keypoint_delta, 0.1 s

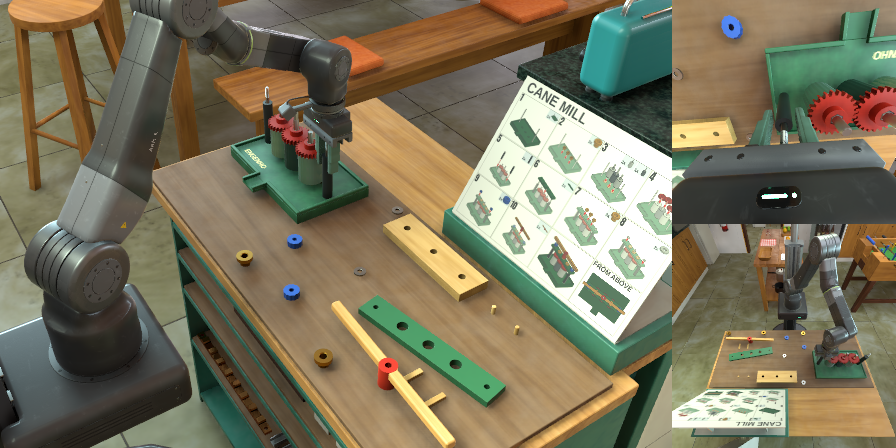R -11 899 1309, 0 100 0, -54 0 84, 32. Base. Camera 1019, 0 63 78, 100 -1 0

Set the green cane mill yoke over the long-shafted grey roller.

R500477500498500499501500501 B500500500
